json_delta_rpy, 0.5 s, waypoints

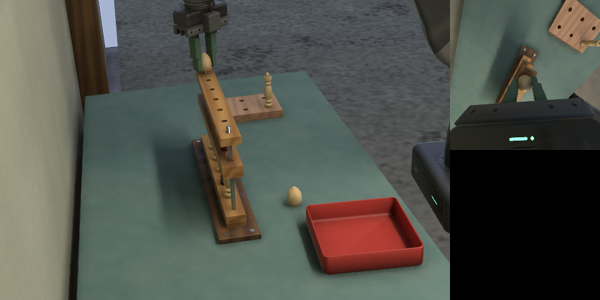R 618 -141 215, 0 0 -100, -77 -63 0, 28. Base. Camera 620 1335 736, -2 -90 -44, -100 5 -6

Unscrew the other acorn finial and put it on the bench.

{"arm": {"position": {"x": 0.0, "y": 0.3, "z": 2.1}, "rotation": {"roll": 0.1, "pitch": 0.0, "yaw": 29.9}, "grip": 0.14}, "base": {"forward": 0.0, "left": 0.2, "turn_left": 0.0}}
